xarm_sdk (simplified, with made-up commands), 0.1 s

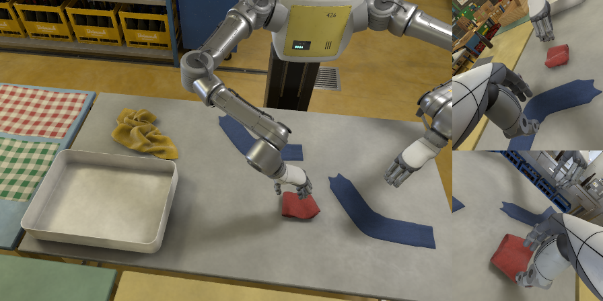R 688 -130 112, 1 0 -100, -3 100 0, 50, tips 13 18 134, 25 84 135, 7 84 135, -11 84 132. L 666 203 175, -1 -1 -100, -59 81 0, 44, tips 14 -21 134, 25 -81 135, 7 -81 135, -11 -81 131. Base. Camera 1276 -343 1065, -62 1 -79, 0 100 1
right.set_servo_cartesian([688.1, -129.7, 111.8, 179.8, 0.6, -178.3])
right.set_gripper_position(410)
right.move_thumb(13.2, 17.7, 134.1)
right.move_index(24.6, 83.8, 135.4)
right.move_middle(6.7, 84.0, 135.3)
right.move_ring(-11.3, 84.2, 131.7)
left.set_servo_cartesian([665.7, 203.0, 175.3, -179.9, -0.4, -144.1])
left.set_gripper_position(362)
left.move_thumb(13.7, -20.6, 133.7)
left.move_index(24.5, -81.1, 135.3)
left.move_middle(6.7, -80.9, 135.2)
left.move_ring(-10.9, -81.2, 131.3)
base.move(0.0, 0.0, 0.0)

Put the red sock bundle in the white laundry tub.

right.set_servo_cartesian([687.6, -129.2, 111.3, 180.0, 0.5, -178.2])
right.move_thumb(12.9, 17.2, 133.6)
right.move_index(24.6, 83.7, 135.4)
right.move_middle(6.6, 83.9, 134.8)
left.set_servo_cartesian([665.6, 203.4, 175.2, -179.9, -0.5, -144.1])
left.set_gripper_position(365)
left.move_thumb(13.4, -20.7, 133.7)
left.move_index(25.0, -81.1, 134.8)
left.move_middle(6.7, -81.1, 135.3)
base.move(-0.1, 0.1, 0.0)
